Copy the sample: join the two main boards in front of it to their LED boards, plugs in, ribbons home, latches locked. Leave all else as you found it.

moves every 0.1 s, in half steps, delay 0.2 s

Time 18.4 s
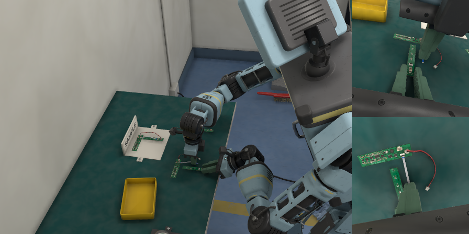C541 R488822543497600501526500597000e533777606 L496823536417550524527500596015e544791447

L498500523500506500500
L496500515
R500502500 L495500507
R500504500
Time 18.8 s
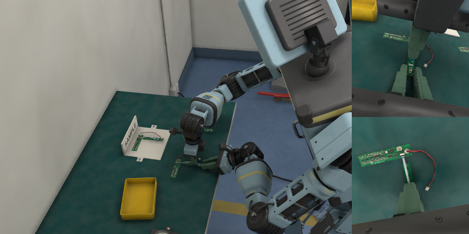C541 R488822543497600501526500597000e533777606 L496823541417550527531500595015e543791450

R500506500
R500504500
hold
hold
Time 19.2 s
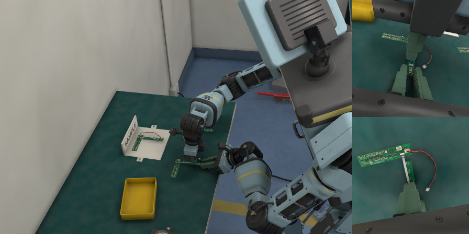C541 R488823543497600501526500597000e533777606 L495823541417550527531500595015e543791450

hold
hold
hold
hold
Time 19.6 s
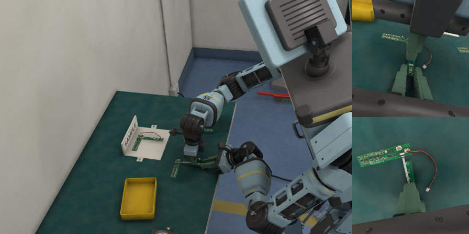C541 R488823543497600501526500597000e533777606 L495823541417550527531500595015e543791450

R498496501
R499492503
R501494502
hold
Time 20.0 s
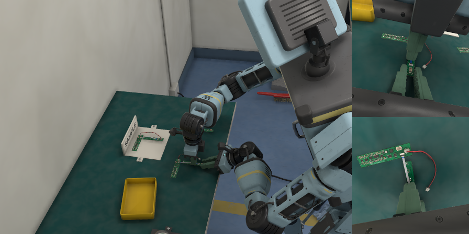C541 R488822544497600501526500597000e533777606 L495823541417550527531500595015e543791450

R502502499
R502504499
R502506499
R500506500
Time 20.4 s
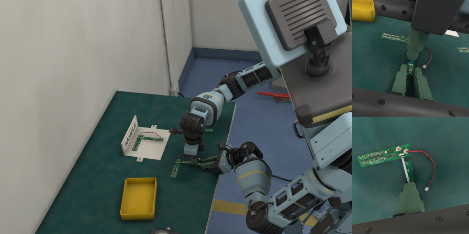C541 R488822544497600501526500597000e533777606 L495823541417550527531500595015e543791450

hold
hold
hold
hold
